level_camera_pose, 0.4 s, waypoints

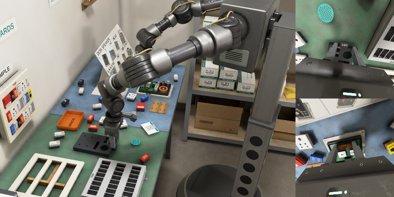R -8 1001 1629, 0 100 0, 22 0 98, 45. L -130 986 1107, 0 100 0, -25 0 -97, 46. Base. Camera 1045, 1 56 83, 100 -2 0
R498750657500600500522500598045 L467746527500600500475500403046 B500500500

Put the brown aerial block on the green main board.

R498754657500600500522500598035
